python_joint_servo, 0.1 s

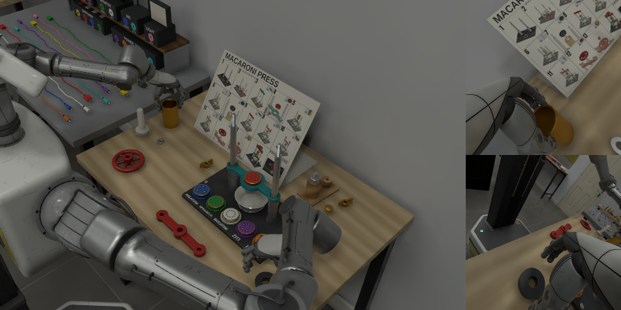R joints 34 86 -48 115 121 -69 -86, 433 -391 812, 0 0 -100, -36 93 0, 85, tips 10 0 134, 25 101 135, 7 101 135, -11 43 71. L joints 44 67 -54 110 51 -54 41, 668 313 842, 0 0 -100, -95 30 0, 52, tips 13 -16 134, 26 -84 136, 6 -84 136, -11 -44 63. Torso joints 661. Base. Camera -134 -847 1869, 52 53 -67, 73 -68 2
right.servo_j([0.586, 1.505, -0.830, 2.005, 2.110, -1.208, -1.500])
right.gripper.move(0.085)
right.move_thumb(0.010, 0.000, 0.134)
right.move_index(0.025, 0.101, 0.135)
right.move_middle(0.007, 0.101, 0.135)
right.move_ring(-0.011, 0.043, 0.071)
left.servo_j([0.770, 1.167, -0.947, 1.921, 0.886, -0.942, 0.712])
left.gripper.move(0.052)
left.move_thumb(0.013, -0.016, 0.134)
left.move_index(0.026, -0.084, 0.136)
left.move_middle(0.006, -0.084, 0.136)
left.move_ring(-0.011, -0.044, 0.063)
torso.move(0.661)
base.move(0.000, 0.000, 0.000)

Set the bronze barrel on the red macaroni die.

right.servo_j([0.584, 1.507, -0.829, 2.006, 2.110, -1.206, -1.501])
right.move_thumb(0.011, 0.000, 0.134)
right.move_ring(-0.011, 0.044, 0.070)
left.servo_j([0.801, 1.182, -0.934, 1.948, 0.922, -0.969, 0.707])
left.gripper.move(0.037)
left.move_thumb(0.014, -0.039, 0.130)
left.move_index(0.025, -0.073, 0.134)
left.move_middle(0.006, -0.073, 0.133)
left.move_ring(-0.011, -0.045, 0.061)
